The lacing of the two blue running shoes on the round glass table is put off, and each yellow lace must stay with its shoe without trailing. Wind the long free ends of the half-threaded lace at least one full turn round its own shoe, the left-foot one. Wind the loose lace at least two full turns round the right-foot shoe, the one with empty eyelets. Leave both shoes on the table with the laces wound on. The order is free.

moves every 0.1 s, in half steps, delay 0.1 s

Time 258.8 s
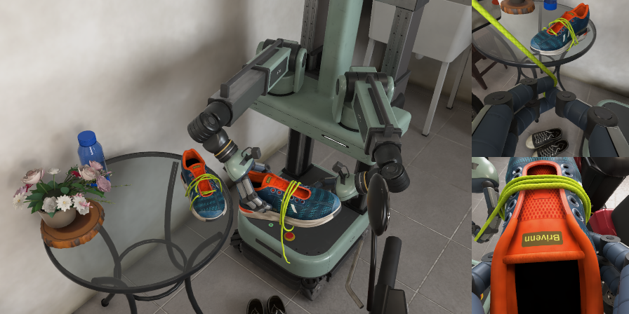C540 R523708459569566468460498409074t500451645i512542647m488541647e490672501 L553728483418549529533500594000t500503645i512496647m488499646e604698490

hold
hold
hold
hold
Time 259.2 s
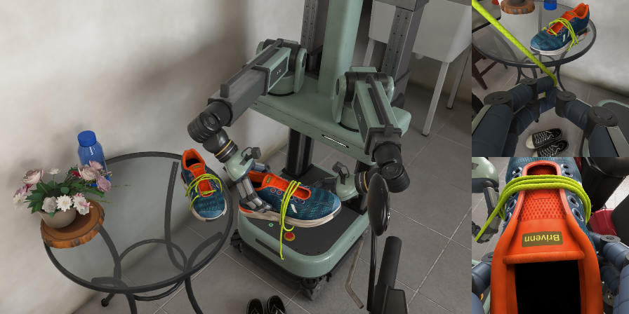C540 R523708459569566468459498409074t500451645i512542647m488541647e490672501 L553728483418549529533500594000t500503645i512496647m488499646e604698490

hold
hold
hold
hold
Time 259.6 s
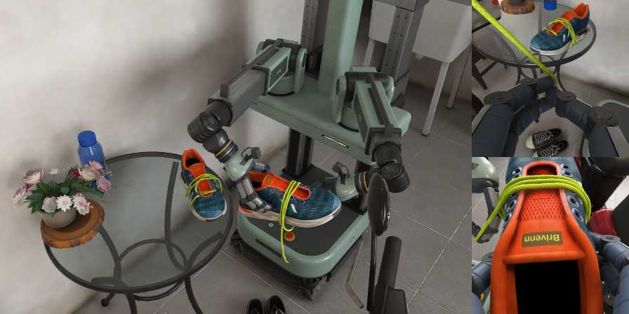C540 R523708459569566468459498409073t500451645i512542647m488541647e490672501 L553728483418549529533500594000t500503645i512496647m488499646e604698490

hold
hold
hold
Lt500494496i500506496m500505497
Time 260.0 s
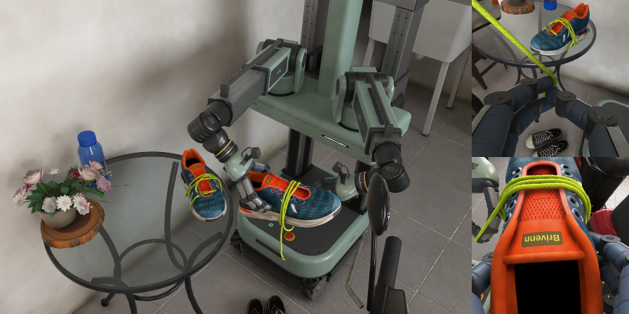C540 R523708459569566468459498409073t500451645i512542647m488541647e490672501 L553728483418549529533500594000t500503645i512496647m488499646e604698490

Lt500506499i500496499m500493499
Lt500517501i500485500m500485500
Lt500517501i500483500m500479501
Lt500523503i500481501m500475503
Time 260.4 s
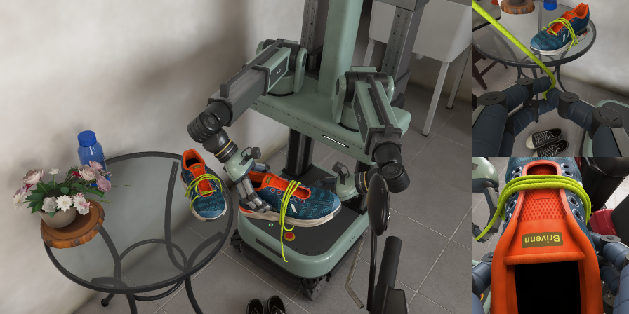C540 R523708459569566468459499409074t500451645i512542647m488541647e490672501 L553728483418549529533500594000t500504641i512485646m488500642e604698490

Lt500527505i500490500m500470505
Lt500531506i500496500m500465506
Lt500535507m500460507
Lt500507501i500501500m500491501
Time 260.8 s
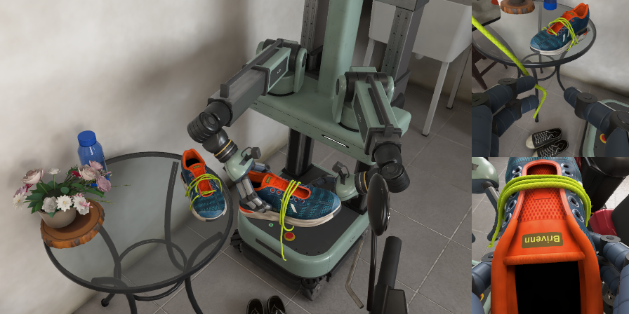C540 R523708459569566468459499409074t500451645i512542647m488541647e490672501 L553728483418549529533500594043t500533646i512476646m488470646e604698490

Lt500493500m500506500
Lt500489500m500511500
hold
Lt500496500
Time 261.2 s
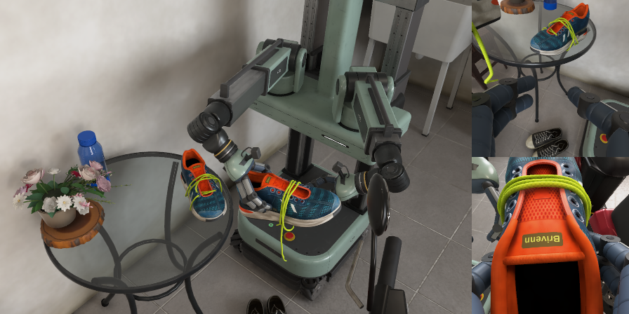C540 R523708459569566468459499409074t500451645i512542647m488541647e490672501 L553728483418549529533500594032t500526646i512477646m488476646e604698490

hold
hold
hold
hold
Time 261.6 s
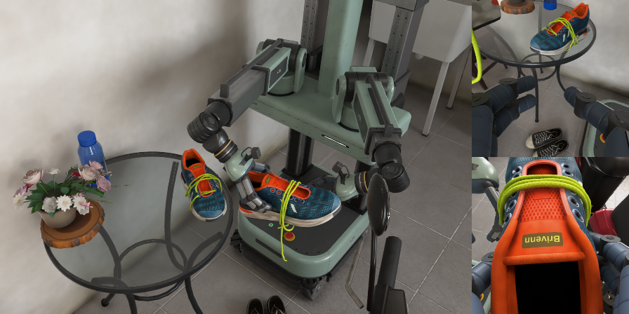C540 R523708459569566468459499409074t500451645i512542647m488541647e490672501 L553728483418549529533500594030t500524646i512477646m488477646e604698490

hold
hold
hold
L503498502
